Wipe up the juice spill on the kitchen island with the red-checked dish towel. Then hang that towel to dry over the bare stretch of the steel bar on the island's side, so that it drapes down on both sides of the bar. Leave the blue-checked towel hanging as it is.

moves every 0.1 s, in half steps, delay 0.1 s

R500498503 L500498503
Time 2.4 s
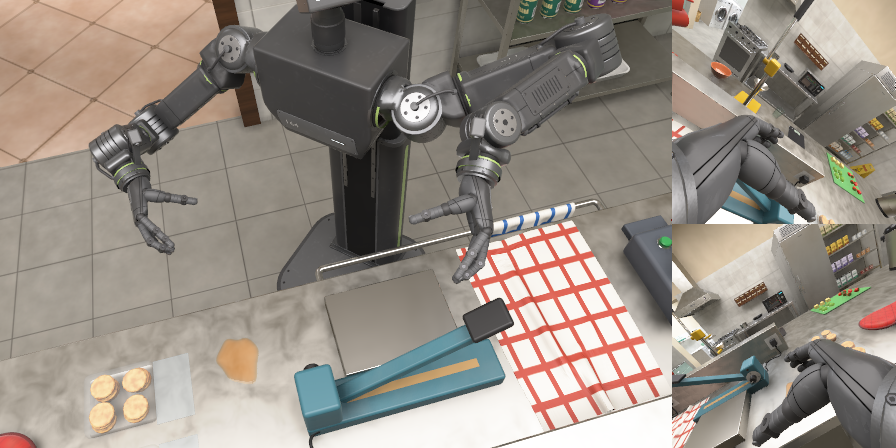C555 R418705394590535474472503404081t513490603i518589604m503590605r489590602l476588586e377738486 L526667354418521447443474578081t513510603i518411604m503411605r489410602l476412586e599661450

R500496503 L500496503
R500490503e500490500 L500490503e500490500
R500478503e500480500 L500478503e500480500
R501466502e500466500 L500466503e500466500
R501454502e500456500 L501454504e500456500
R501444502e500448497 L501444504e500448500
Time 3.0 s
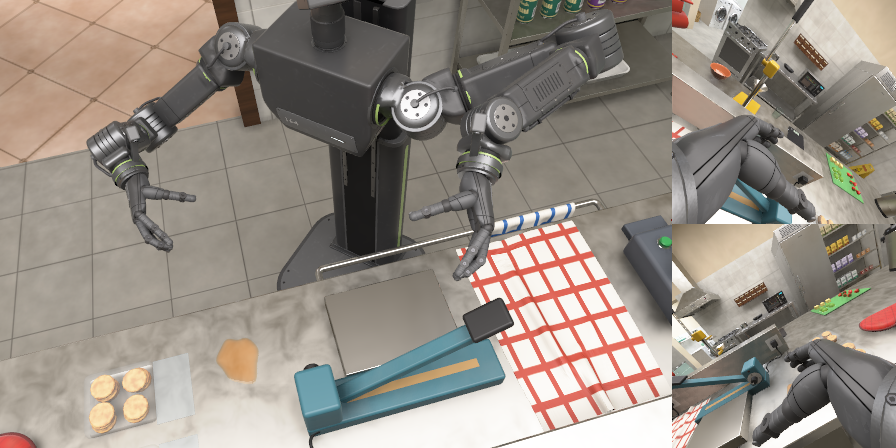C555 R418702394590535474472503404081t513490603i518589604m503590605r489590602l476588586e377735486 L526664354418521447443474578081t513510603i518411604m503411605r489410602l476412586e599658450

R500434503e499442496 L500434503e500442500
R500434503e498442497 L501434502e499442498
R500440503e499444498 L501438502e499444498
R500446503e500446500 L501444502e500446500
R500446503e500446500 L500444503e500446500
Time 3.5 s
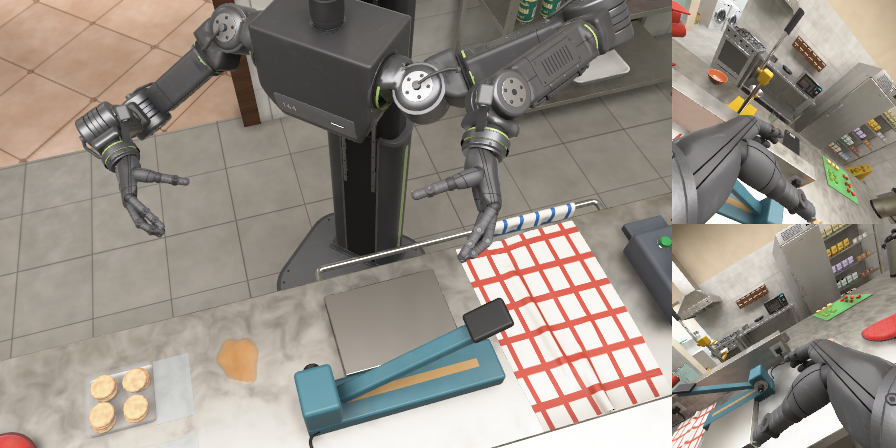C555 R418690394590535474472503404081t513490603i518589604m503590605r489590602l476588586e377724485 L526651354418521447443474578081t513510603i518411604m503411605r489410602l476412586e599647450

R500448503e501448502 L500448503e500448500
R500446503e500448500 L501446504e500448500
R500448503e500448500 L501448504e502450499
R502446503e500446500 L501444504e500448500
R502448503e500448500 L500446503e500448497
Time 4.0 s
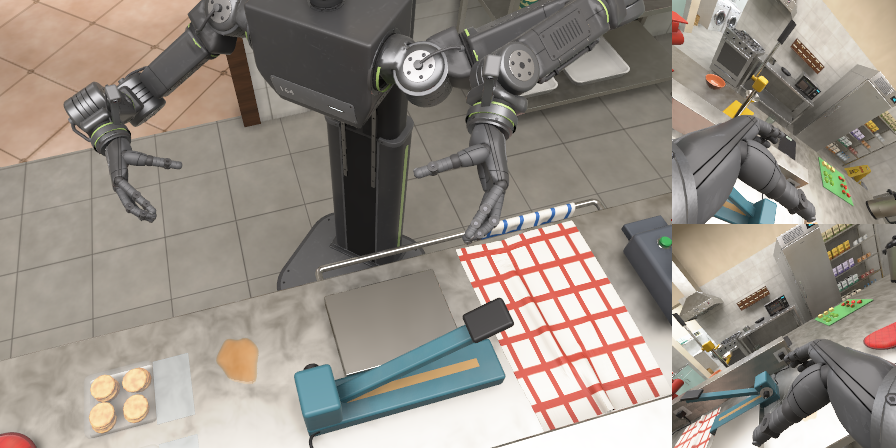C555 R418679394590535474472503404081t513490603i518589604m503590605r489590602l476588586e377712485 L526640354418521447443474578081t513510603i518411604m503411605r489410602l476412586e599635450

R501448502e500450500 L500448503e499448498
R500450503e500452500 L500452503e500450497
R500448503e500450500 L500448503e500450500
R500450503e501450502 L500450503e500450500
R500448503e500450500 L501448502e500448500
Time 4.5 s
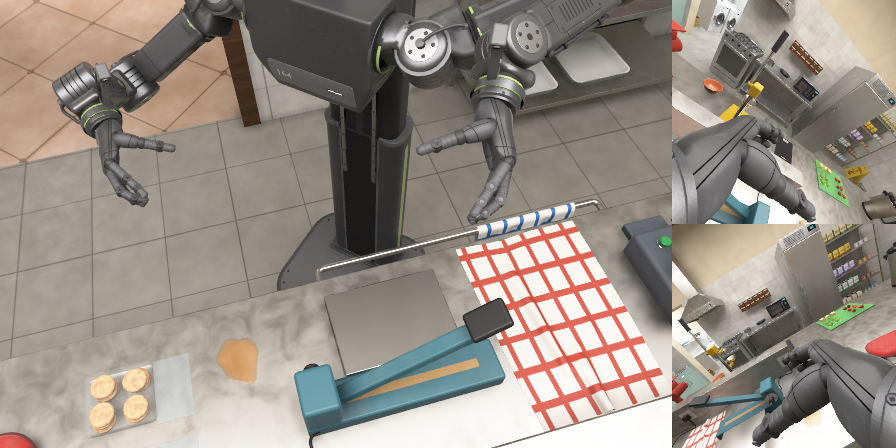C555 R418668394590535474472503404081t513490603i518589604m503590605r489590602l476588586e377702485 L526629354418521447443474578081t513510603i518411604m503411605r489410602l476412586e599625450

R500448503e500450500 L502448503e500450500
R500448503e500450500 L501448504e500450500
R500448503e500450500 L501448504e502450499
R500448503e501450502 L500448503e500448497
R501448504e500448500 L500446503e500446497
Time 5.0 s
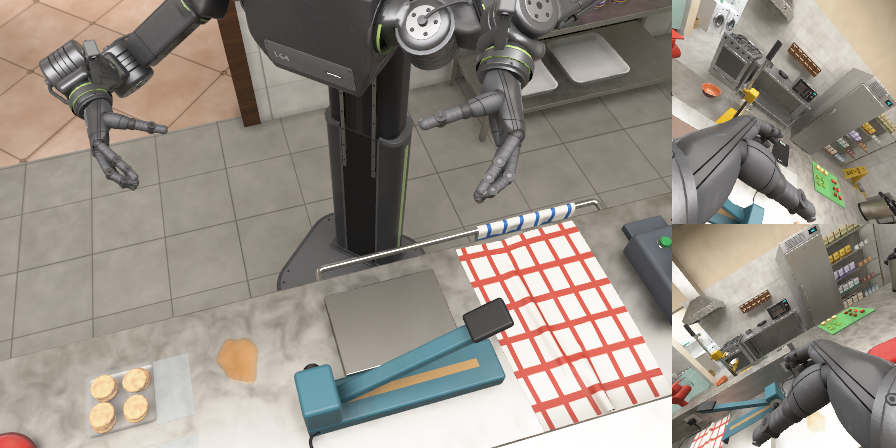C555 R418657394590535474472503404081t513490603i518589604m503590605r489590602l476588586e377691485 L526618354418521447443474578081t513510603i518411604m503411605r489410602l476412586e599614450

R501446504e500448500 L500446503e499446498
R500450503e501450502 L500450503e502450499
R500458503e504454505 L501458504e503452498
R501470502e504464505 L501470504e503464498
Le502478499
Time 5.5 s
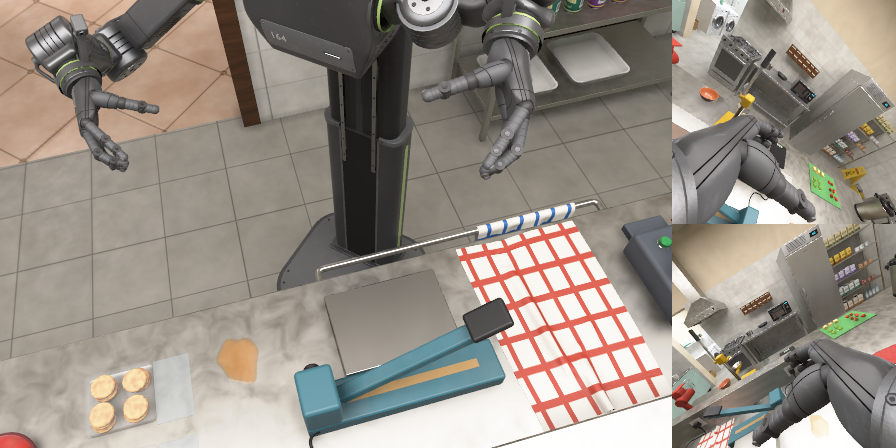C555 R418647394590535474472503404081t513490603i518589604m503590605r489590602l476588586e377680485 L526608354418521447443474578081t513510603i518411604m503411605r489410602l476412586e599603450

L500492503
hold
hold
hold
hold
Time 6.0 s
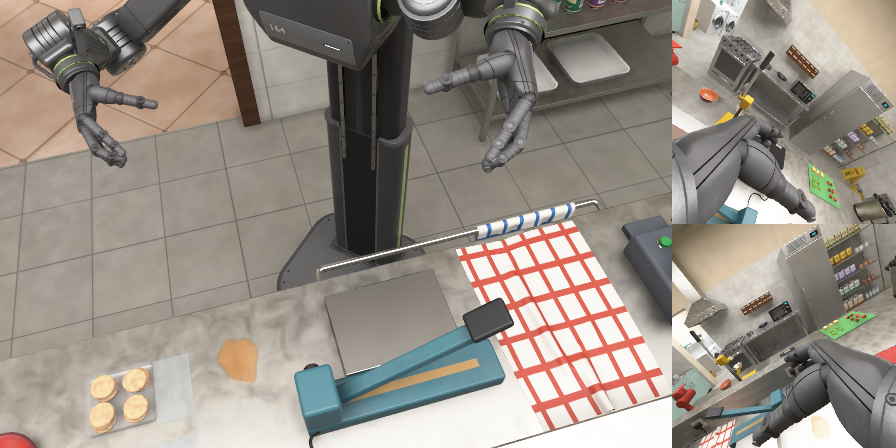C555 R418645394590535474472503404081t513490603i518589604m503590605r489590602l476588586e377678486 L526606354418521447443474578081t513510603i518411604m503411605r489410602l476412586e599600450

L501498504
Lm500503500
Li498500500m500520498r500513501l500504502
Li496500500m501543483r500537494l502524506
Li495500500m502548463r502553471l505549493
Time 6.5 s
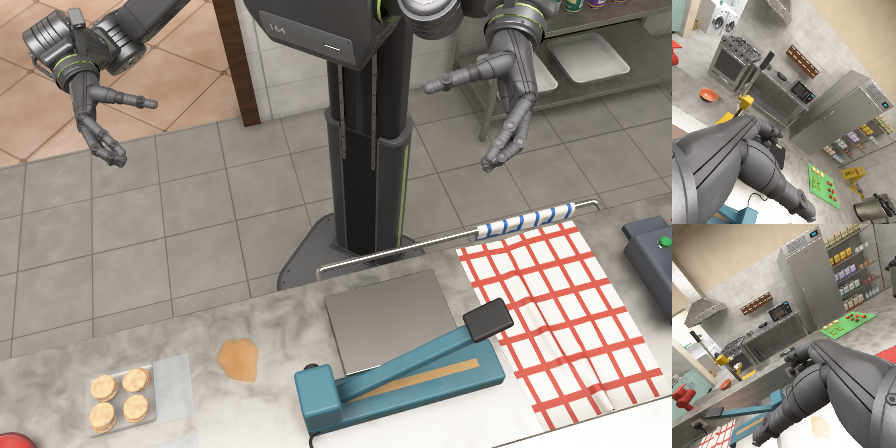C555 R418645394590535474472503404081t513490603i518589604m503590605r489590602l476588586e377677486 L526606354418521447443474578081t513510603i517411604m503416605r489412602l476413586e599600450

Lm501531462r502542456l506551470
Lm501512476r502521463l504531460
Lm501503492l501509469
Lm500501495l500500489
Lr500500498l500499497
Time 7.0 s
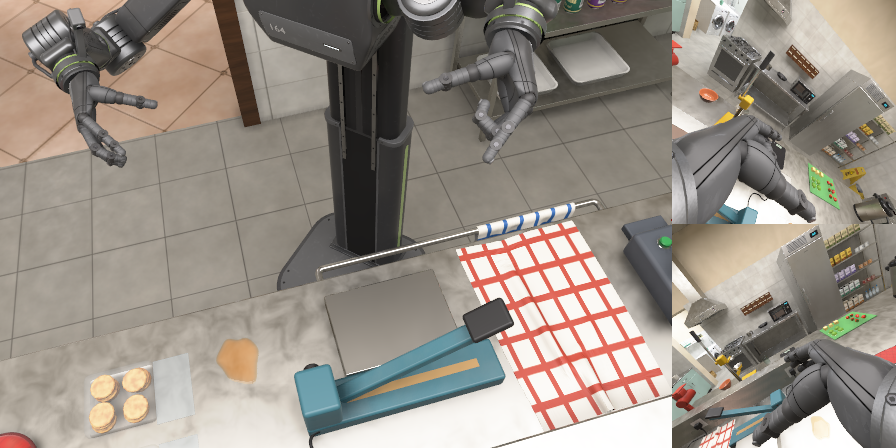C555 R418645394590535474472503404081t513490603i518589604m503590605r489590602l476588586e377677486 L526606354418521447443474578060t513511603i513413604m505463566r491466560l482468554e599600450

L497498502m500500497r500500498l500500499
L484502502504502505500l501500499
L464506500509506511500r500500498l501500499
L440512499516512518500
L418518499523516525500r500500498e496502421
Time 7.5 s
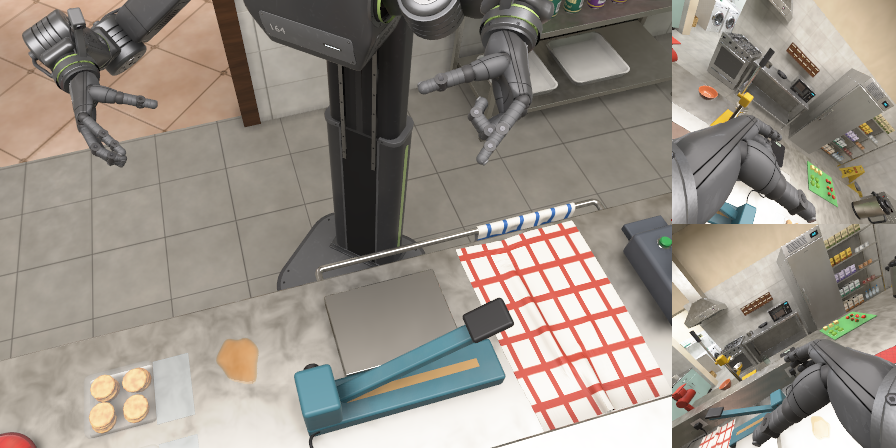C555 R418645394590535474472503404081t513490603i518589604m503590605r489590602l476588586e377677486 L524606354417520448444471578060t513511603i513413604m505463562r491467557l482468551e599600448

L399524501532518534500e491506402
L387532508541518542500e488522385
L380536516551518552500e484542370
L382540522562516563500e482568364
L393540523576510570500e477594365
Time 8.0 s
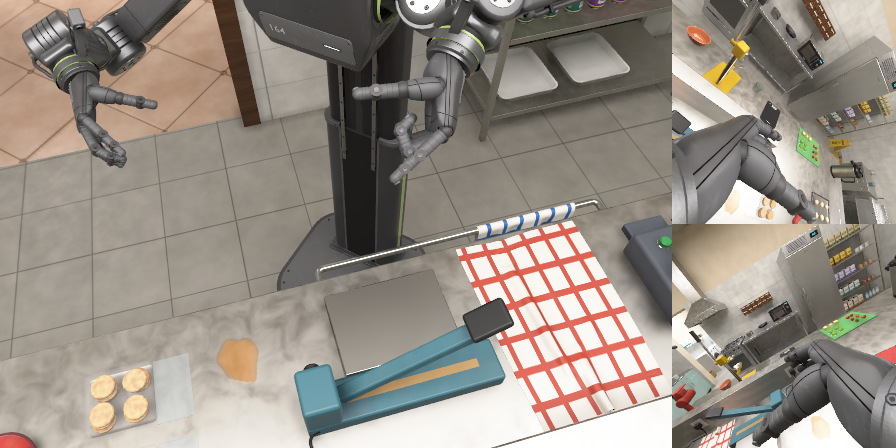C555 R418645394590535474472503404081t513490603i518589604m503590605r489590602l476588586e377678486 L502612354408509462464441573060t513511603i513413604m505463562r491467556l482468550e598603427

L413540523589504577500e474624377
L442540517600496581500e474656403
L478544507609486587500e476684435
R501498504 L518552494619476589500e480698475
L558566480626464589500e485704520
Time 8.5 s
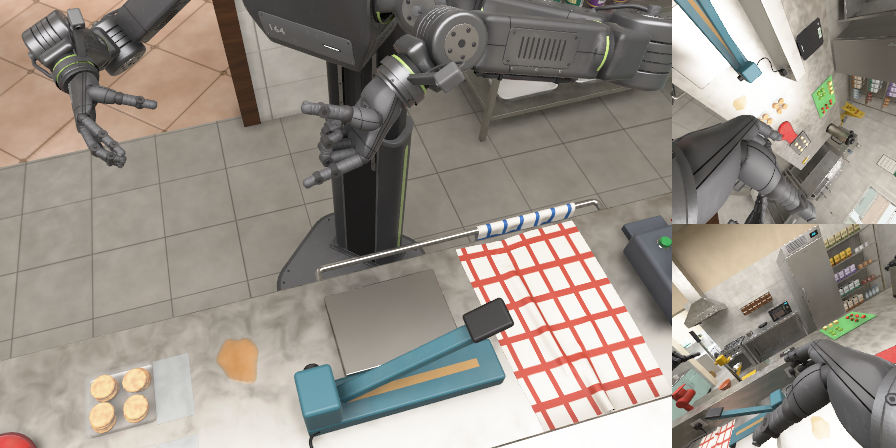C555 R418645394590535474472503404081t513490603i518589604m503590605r489590602l476588586e377677486 L485619358411481459511403520060t513511603i513413604m505463562r491467556l482468550e593629403

L599584470631454585500e491694569
L639604472633442581500e495680613
L672622482632434577500e499652651
L698636502628426572500e499622682
L714642529621420565500e498584703
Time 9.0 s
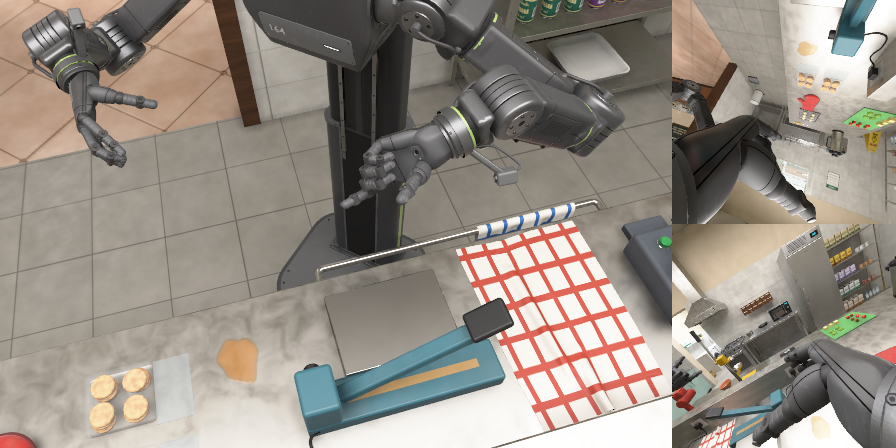C555 R418645394590535474472503404081t513490603i518589604m503590605r489590602l476588586e377677486 L507638351444494417571446456060t513511603i513413604m505463562r491467556l482468550e590670417

L722636562611416557500e492548713
L718620592600414549500e487514712
L706598615588414540500e481486701
L687572630576418532500e476464682
L663548631563424524500e471450660
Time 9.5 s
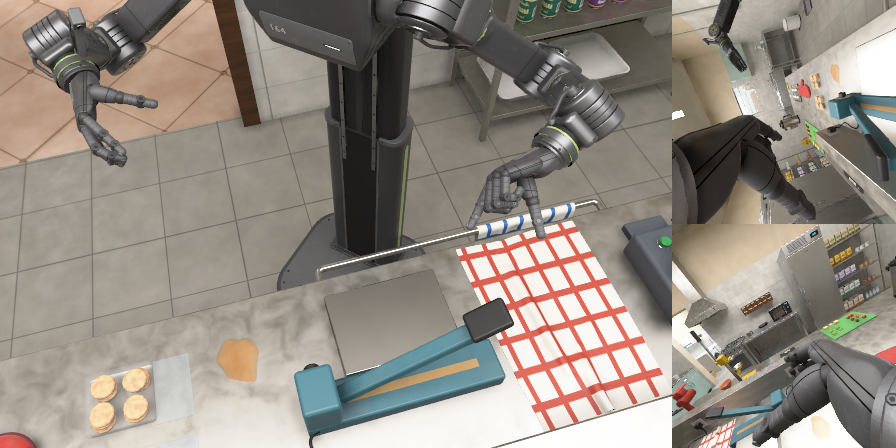C555 R418645394590535474472503404081t513490603i518589604m503590605r489590602l476588586e377678486 L554668363488551415599510493060t513511603i513413604m505463562r491467556l482468550e588681461

L635526625550434519500e470444633
L605510611541444513500
L578502589530458509500
L551498562519470505500
L526498533510484503500
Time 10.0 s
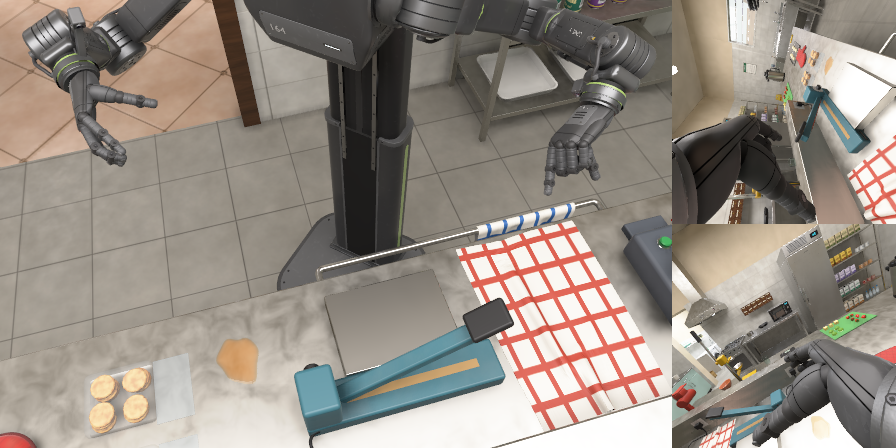C555 R418645394590535474472503404081t513490603i518589604m503590605r489590602l476588586e377678486 L583675389514580441588518544060t513511603i513413604m505463562r491467556l482468550e582670489

L510498513
hold
hold
hold
hold
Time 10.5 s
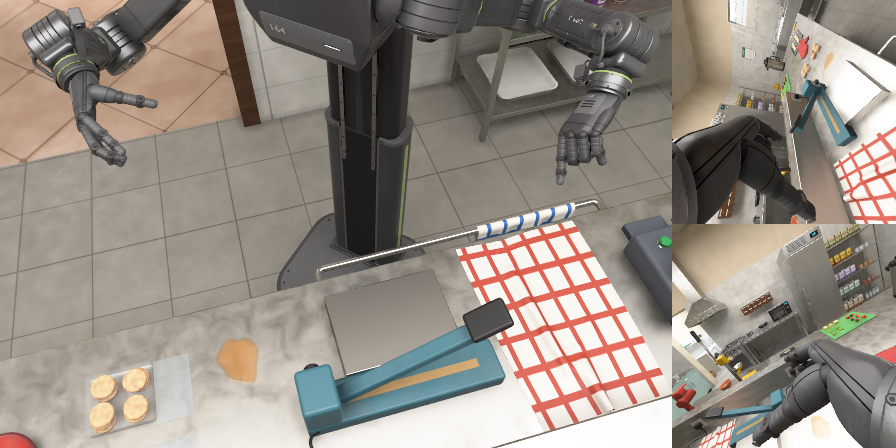C555 R418645394590535474472503404081t513490603i518589604m503590605r489590602l476588586e377678486 L587675394517582446584517551060t513511603i513413604m505463562r491467556l482468550e580668492

L501526504503502498500
L502556509506506498500
L501590512509508498500
L501608514512510499500
L502620516514510499500
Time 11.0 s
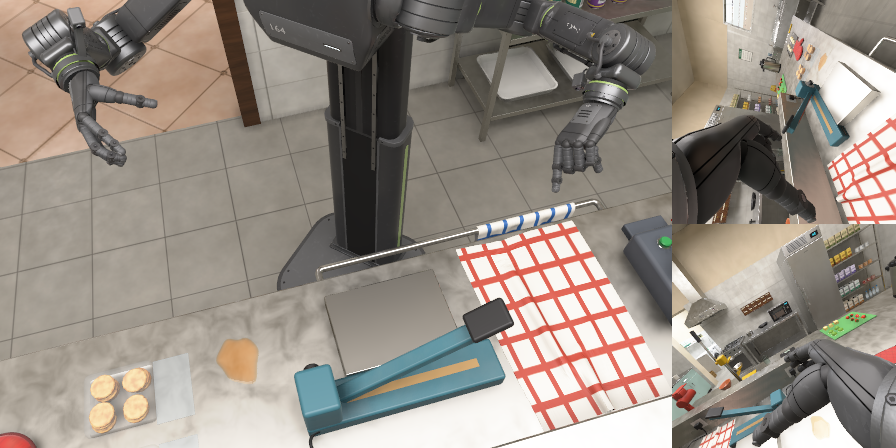C555 R418645394590535474472503404081t513490603i518589604m503590605r489590602l476588586e377678486 L587682394516583447586514549060t513511603i513413604m505463562r491467556l482468550e579670493

L501624517514512499500
L502624519513512497500
L501624517513512497500
L501624517515512496500
L502624516515512496500
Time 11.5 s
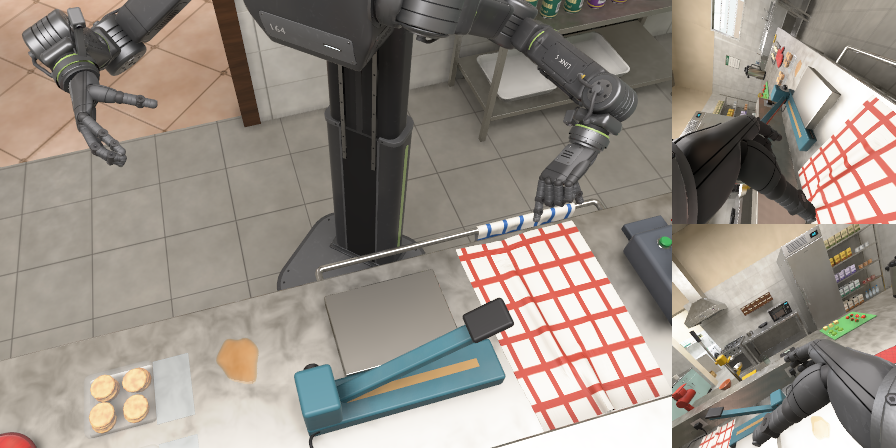C555 R418645394590535474472503404081t513490603i518589604m503590605r489590602l476588586e377678486 L587709398513588454590509543060t513511603i513413604m505463562r491467556l482468550e574676492

L502624516515510496500
L502622516514510499500
L501618514514510499500e507516474
L501612514512510499500e512512473
L501600512509508498500
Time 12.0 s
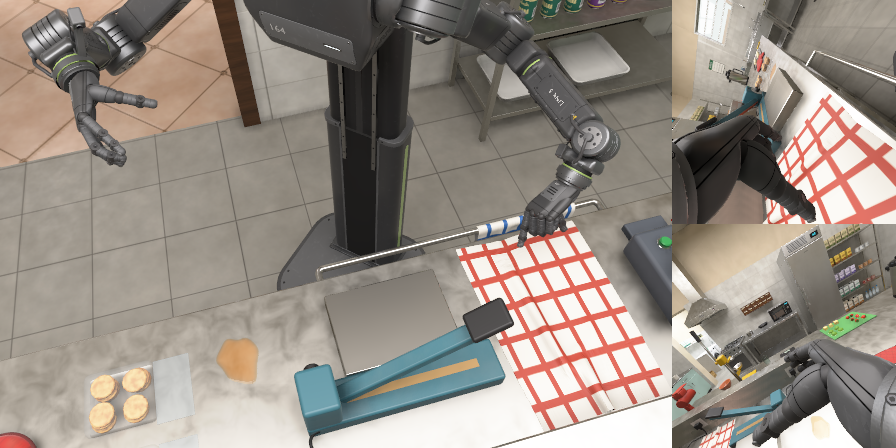C555 R418645394590535474472503404081t513490603i518589604m503590605r489590602l476588586e377678486 L588735401511592462593504536060t513511603i513413604m505463562r491467556l482468550e573681488

L502590509
L499574506
L500558503
L500542503
L501528502
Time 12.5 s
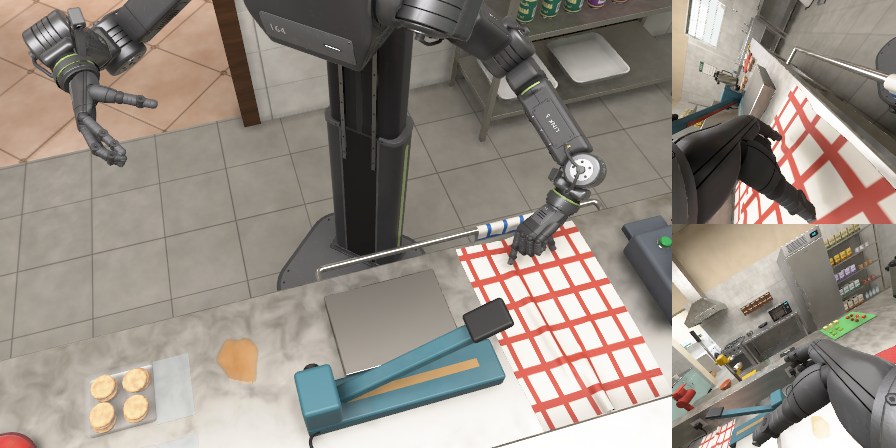C555 R418645394590535474472503404081t513490603i518589604m503590605r489590602l476588586e377678486 L588754402510593465594502533060t513511603i513413604m505463562r491467556l482468550e573685482

L501520502
L500514500
L500512503
L501510502
Lt503498501i501498499
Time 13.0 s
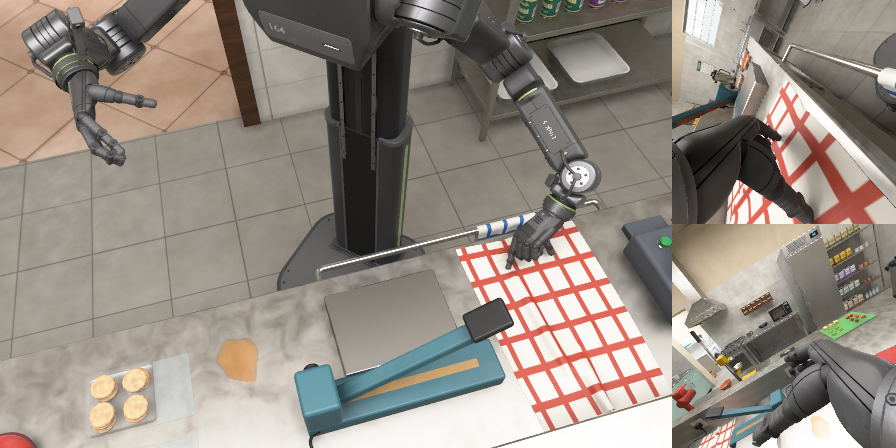C555 R418645394590535474472503404081t513490603i518589604m503590605r489590602l476588586e377678486 L588758403511593465594501533062t510512602i512412604m505463562r491467556l482468550e573687481

Lt505497501
Lt506497502i503498500
hold
L502506499t504492503i502501501
L502504499t503487504i501509503m500500499r500499499l500500499
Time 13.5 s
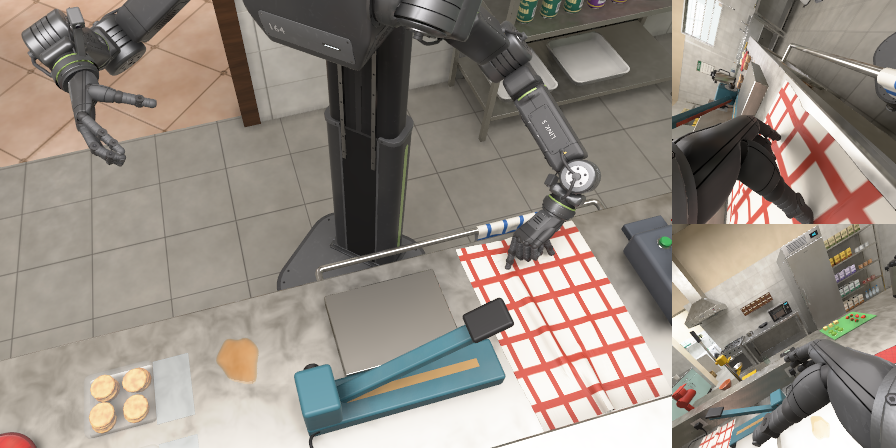C555 R418645394590535474472503404081t513490603i518589604m503590605r489590602l476588586e377678486 L588758403511593465594501533062t510512602i512411604m505463562r491467556l482468550e573687481

Lt503481504i501515504m500500497r500500497l500500498
Lt503478504i501518504
Lm500500497l501500498
Lt504486501i501513502m500500497r500500498l501499498
L503508500r500500498
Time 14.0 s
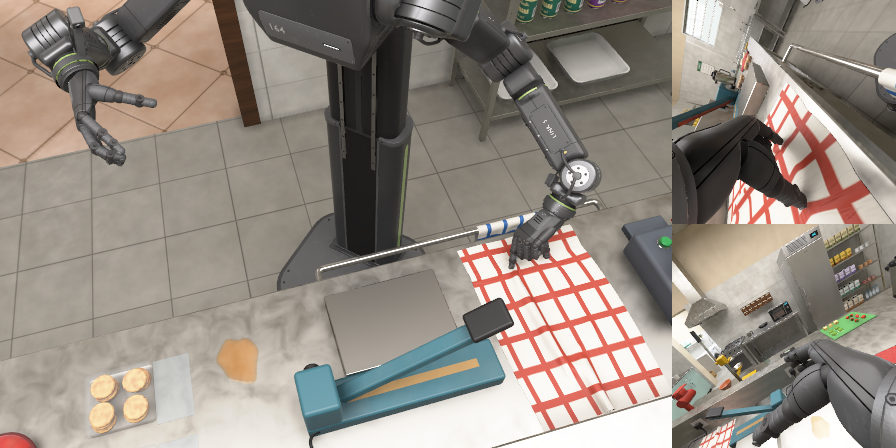C555 R418645394590535474472503404081t513490603i518589604m503590605r489590602l476588586e377678486 L588758403511593465594502533043t508498606i511421606m505463559r492467553l482468548e573687481

Lt505491500i502510501m500500497r500500498l500500498
L503508500501500502500t505492500i502509501r500500498l500500498
Lt505492500i502509501m500500497r500500498
Lt505492500i502509500r500500498l500500498
Lt505492500m500500498r500499498l500499498
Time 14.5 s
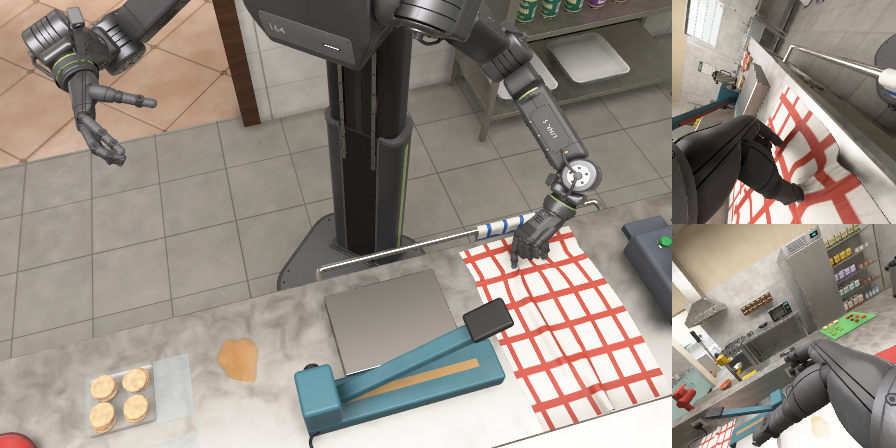C555 R418645394590535474472503404081t513490603i518589604m503590605r489590602l476588586e377678486 L588757403510593465594502533036t508493605i511425607m505463555r492467550l482467545e573687481

Lt505492500i502509500m500499498
Lt505491500i502508500
Lt505491499i502509499r500499499l500499499
L503510500501500502500t505491499
Lt505490499i502511499
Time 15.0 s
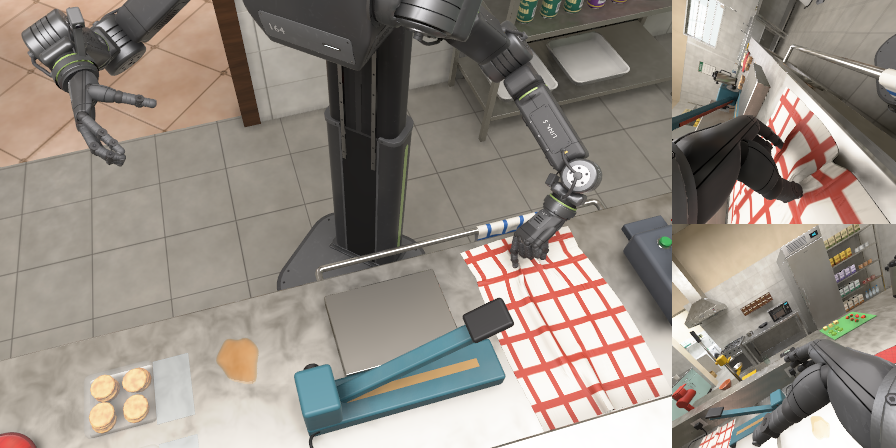C555 R418645394590535474472503404081t513490603i518589604m503590605r489590602l476588586e377678486 L588757403510593465594502533031t508489605i511429607m505462553r492466548l482466543e573687481

Lt505487498i502514498r500499499
Lt505485498i502516498
Lt505484497i503517497
Lt504487497i502515497
Lt503490498i502514497r499499500
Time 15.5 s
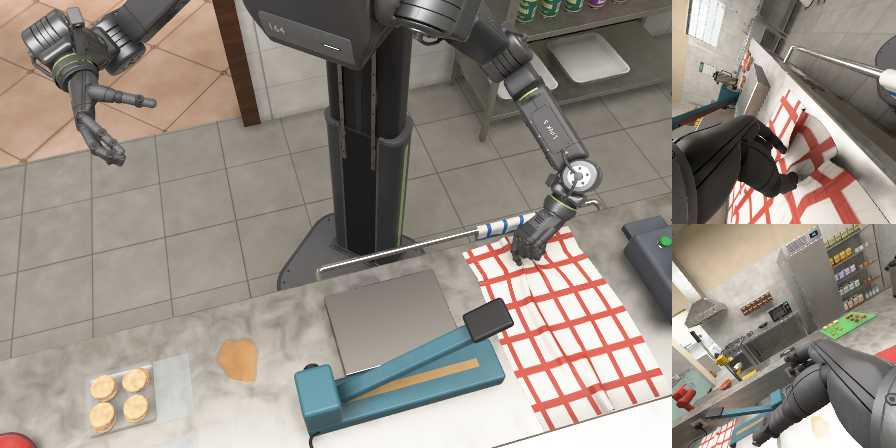C555 R418645394590535474472503404081t513490603i518589604m503590605r489590602l476588586e377678486 L588758402509593465594503533012t511476603i512439605m505462553r492464547l482465543e573687480

L504508502500500500500
Lt501495500i502511498
Lt501496499i502510498
Lt501496499
L504506502t501495499i501508498
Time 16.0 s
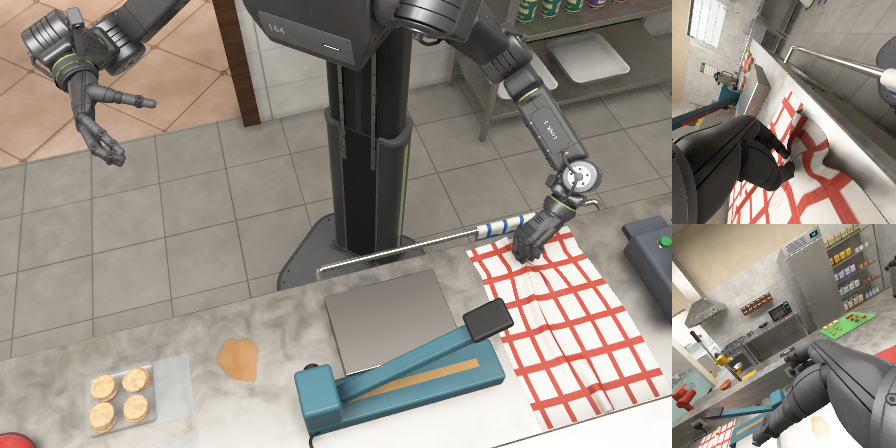C555 R418645394590535474472503404081t513490603i518589604m503590605r489590602l476588586e377678486 L587758402509593464594503533000t513466601i513449603m505462552r491464547l482465543e573687480

L504502502i501508498
L504498502
L504494502t501496499i501508498
L504486502
L501480502t501498500i501504500
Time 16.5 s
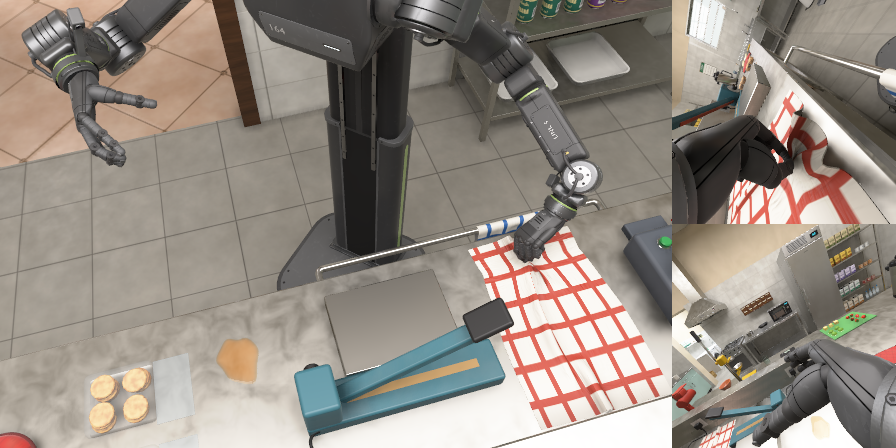C555 R418645394590535474472503404081t513490603i518589604m503590605r489590602l476588586e377678486 L588757402509593465594503533000t513463601i514454602m505462552r491464547l482465543e573687481

L500470503t500501501i500500501
L498460501t500501501m500500501
L497446500498496501500t500498500i500503499
L495444494498494504500t499502502i499500501m500501510r501503508l501502507
L496460495t500501502i500500502
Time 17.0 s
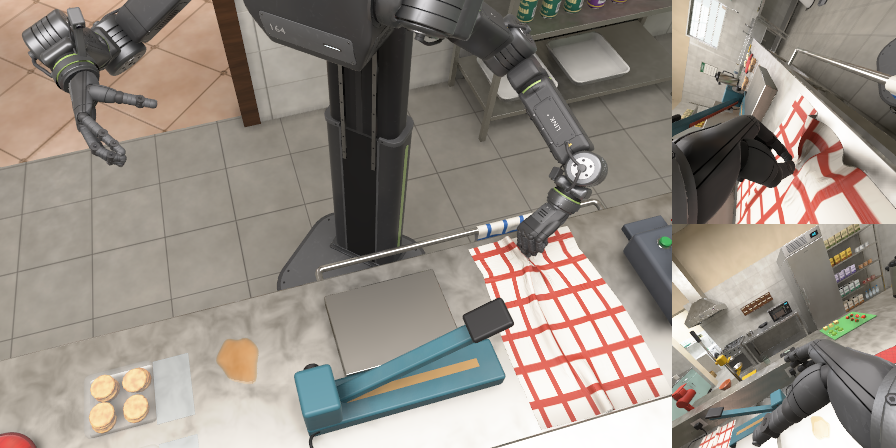C555 R418645394590535474472503404081t513490603i518589604m503590605r489590602l476588586e377678486 L588751402509593465594503533000t513465602i514454604m505462553r491464547l482465543e574684483

Le495500504
Lt500498501i500503501r500500503
Lt500499500l500500501
Lt501493498i501508497m500500499r500499499l500500499
Li502508497r500500499
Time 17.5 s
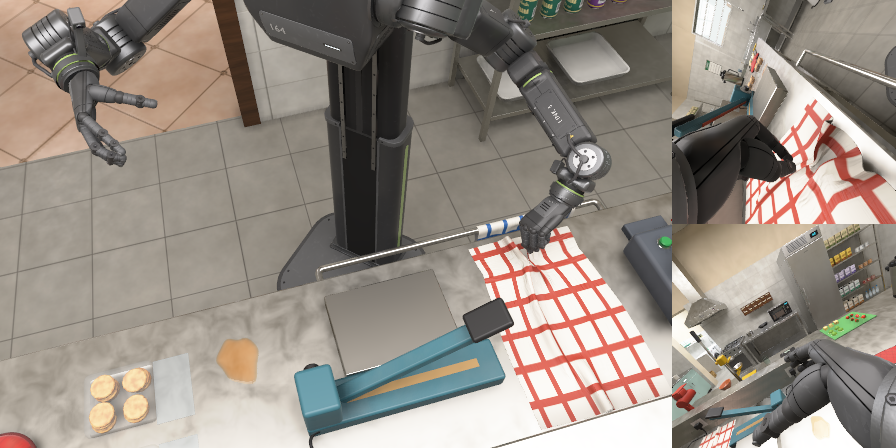C555 R418645394590535474472503404081t513490603i518589604m503590605r489590602l476588586e377677486 L587746402509593465593505535000t512465605i514454606m505463562r492467555l482467550e574683485

L500500503t500508502i500492502
L498502504t499533502i498468502m500500501l500500501
Lt500545499i498457498r500500501
L499502506t500538497i499464496
L499502506502502499500
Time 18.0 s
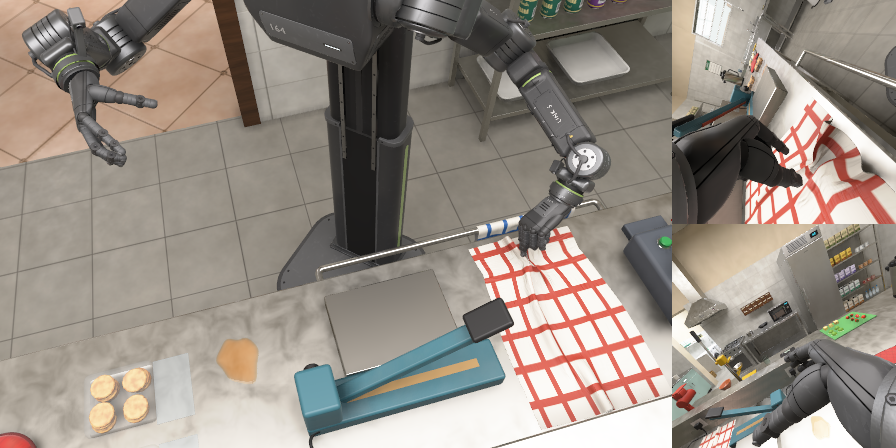C555 R418645394590535474472503404081t513490603i518589604m503590605r489590602l476588586e377678486 L587746402509593465593505535030t512490607i512430608m505463562r492466555l482467549e574683485

L499502506
L498502504
L498502504
L498502504499500498500
L499504506
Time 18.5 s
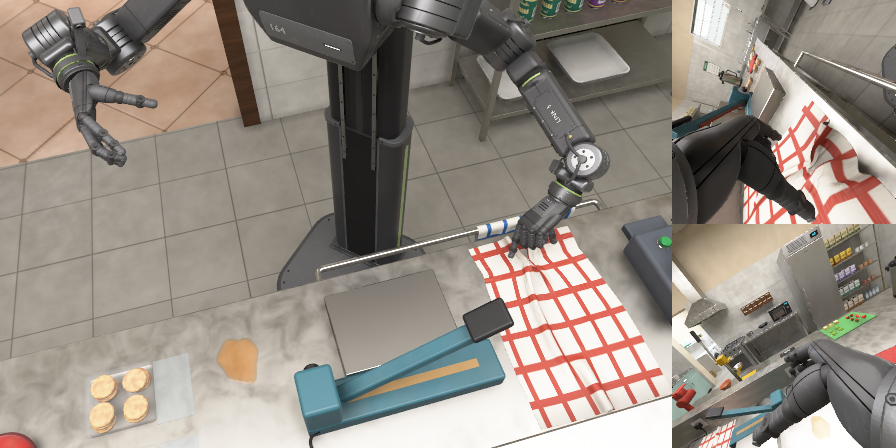C555 R418645394590535474472503404081t513490603i518589604m503590605r489590602l476588586e377678486 L587747403509593465594504535060t512510603i513412604m505463563r492466555l482467550e574683485

hold
L499504506500502500500
hold
L498502504502502499500
L498502504
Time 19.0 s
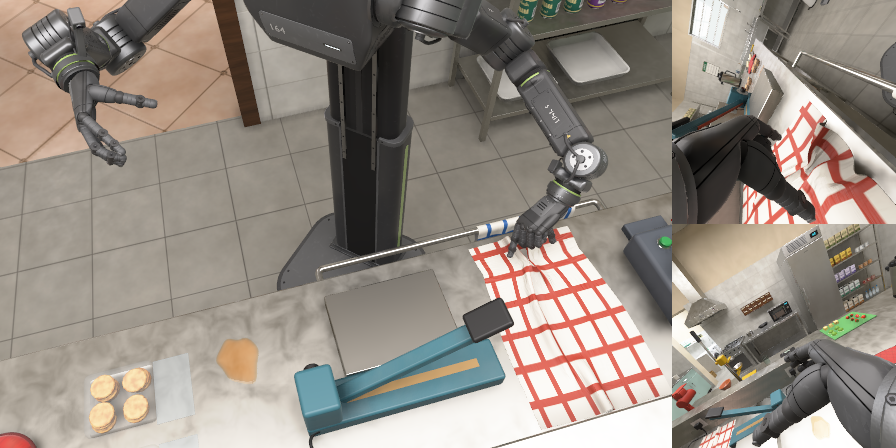C555 R418645394590535474472503404081t513490603i518589604m503590605r489590602l476588586e377678486 L587747403509593465594503534060t512510603i513412604m505463563r492466555l482467550e573683485

L498502504
L499502506
L499502506
L499502506
L498504504
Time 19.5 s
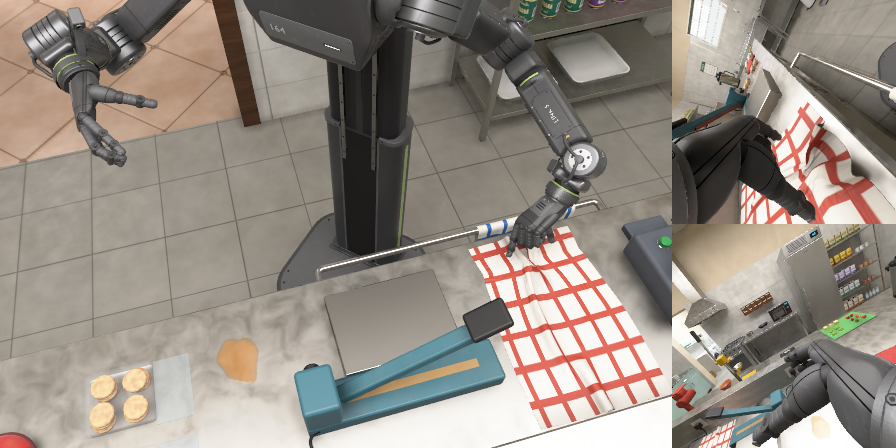C555 R418645394590535474472503404081t513490603i518589604m503590605r489590602l476588586e377678486 L586748404510593465594503534060t512510603i513412604m505463563r492466555l482467550e573683486

L500510503
L500516503
L501522502
L500526500
L500528500
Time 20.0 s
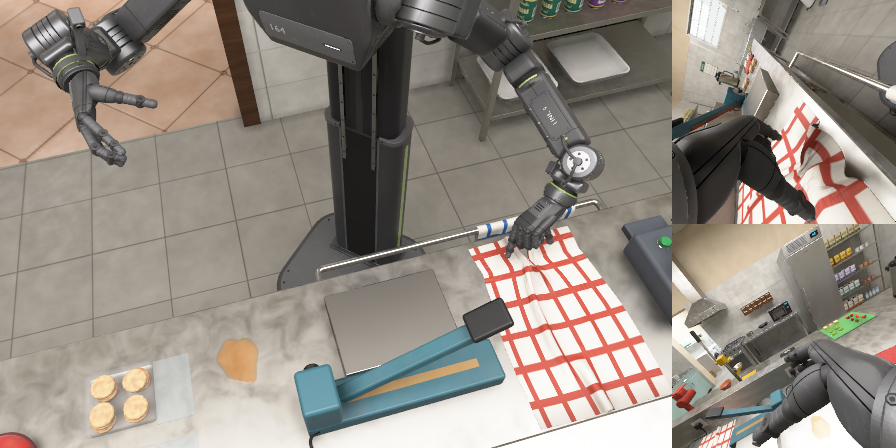C555 R418645394590535474472503404081t513490603i518589604m503590605r489590602l476588586e377678486 L586750404510593465594503534060t512510603i513412604m505463563r492466555l482467550e573684485

L498528501
L500526503
L500524503
L501522502
L501518502
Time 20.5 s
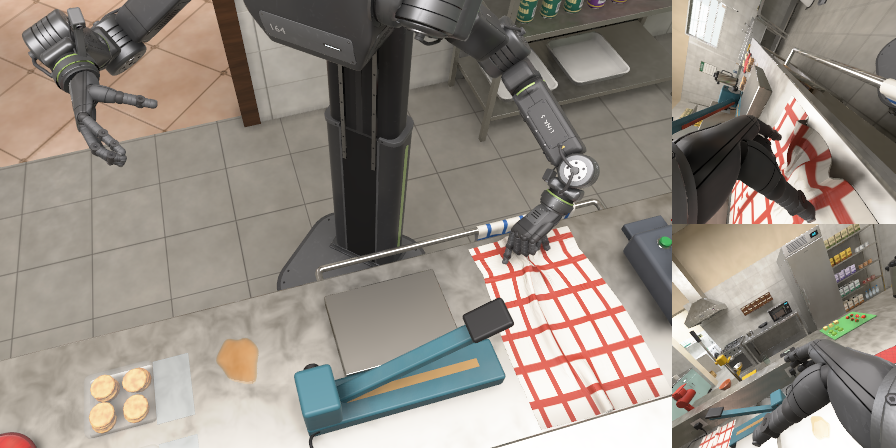C555 R418645394590535474472503404081t513490603i518589604m503590605r489590602l476588586e377678486 L586756404510593465594503534060t512510603i513412604m505463563r492466555l482467550e572686483

hold
hold
L501504502500502500500t503499501
L502504499t504498501
Lt505498501
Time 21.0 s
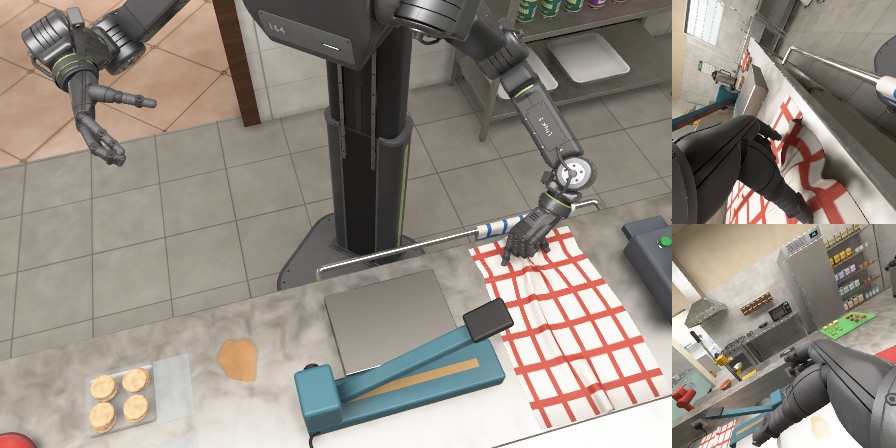C555 R418645394590535474472503404081t513490603i518589604m503590605r489590602l476588586e377678486 L586758405510593465594502533061t510512603i512412604m505463563r492466555l482467550e572686483

Li501501500
L501506502t503496501i501503501
Lt502490503i500509503m500500498r500500499l500500499
Lt502481504i501517503m500500497r500500497l500500498
Lt502479505i501519503l501500498
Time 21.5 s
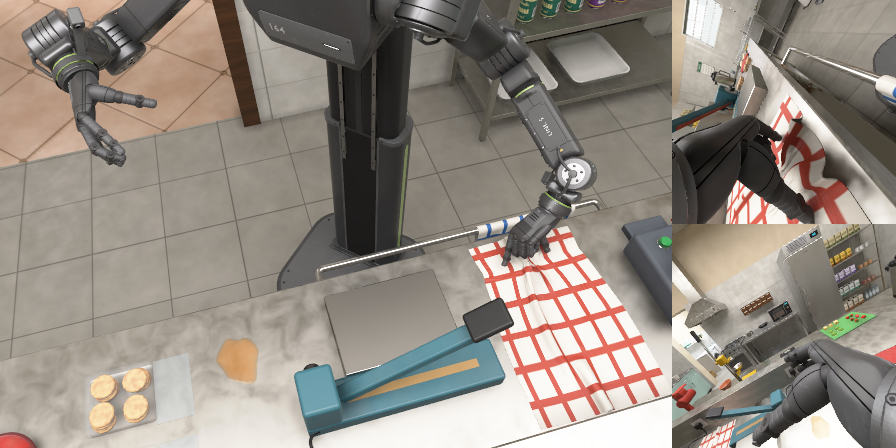C555 R418645394590535474472503404081t513490603i518589604m503590605r489590602l476588586e377678486 L586758404510593465594502533060t510512603i512414605m505463562r492466555l482467550e572686483

Lm500500497l501500498
Lt504486502i502512501m500500497r500500498l501500498
Lr500500498
Lm500500497r500500498l500500498
L503510500501500502500t505493501r500500498l500500498
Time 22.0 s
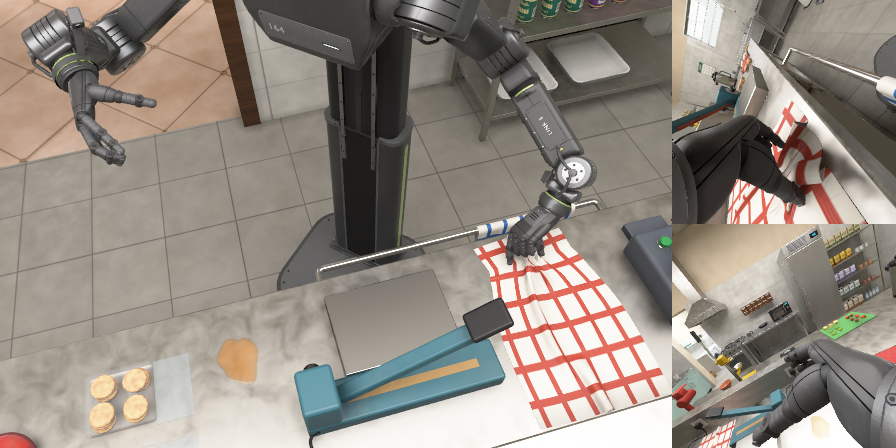C555 R418645394590535474472503404081t513490603i518589604m503590605r489590602l476588586e377678486 L586757405510593465594502533038t507496606i511426607m505463557r492466552l483467547e572686483

Li502509500m500500497r500500498
Lr500500498l500500498
Lm500500498l500499499
Lt505493500m500499498r499499499l500499499
L504510499501500502500r499499499
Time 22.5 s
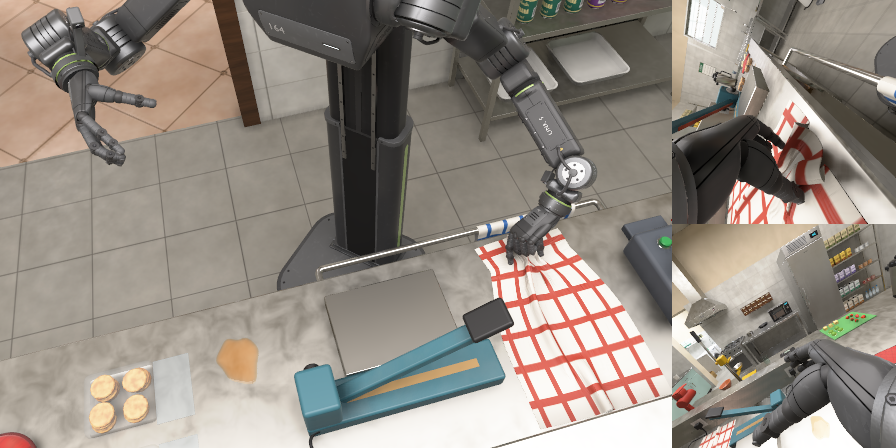C555 R418645394590535474472503404081t513490603i518589604m503590605r489590602l476588586e377678486 L586757405510593465594503533036t507495606i512428607m505463554r492467549l482467544e572686483

Lt505493500l500499499
Lt505492500i501508500r500499499
L503510500
Li501508499r500499499
Lt505492500i502508499r500499499
